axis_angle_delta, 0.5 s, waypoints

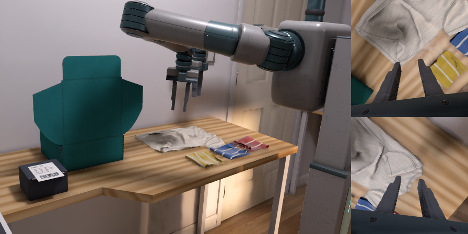R 609 -63 201, 0 0 -100, 25 -97 0, 38. L 495 189 191, 7 -1 -100, -78 -63 -5, 38. Base. Camera -434 1235 547, 64 -71 -27, -73 -68 6

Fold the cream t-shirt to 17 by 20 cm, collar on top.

right position: -8.1 0.8 -4.4; rotation: 0.00 0.01 1.00 22.6; gripper: 3.2
left position: 1.3 2.3 -5.3; rotation: 0.18 0.08 -0.98 22.9; gripper: 2.9
base: 0.0 0.0 0.0
